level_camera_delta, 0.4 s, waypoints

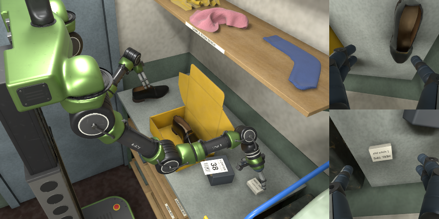R 430 997 683, 24 97 10, -39 0 92, 122, tips 0 -70 146, 12 69 146, -12 69 146. L -102 945 1314, 35 94 1, -30 10 95, 104, tips 0 61 145, 12 -60 147, -12 -60 147. Base. Camera 1975, 2 67 75, 100 -2 0

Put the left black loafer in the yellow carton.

R500500500t500500500i500500500m500500500 L471501538497482502501t500500500i500500500m500499500 B500500500
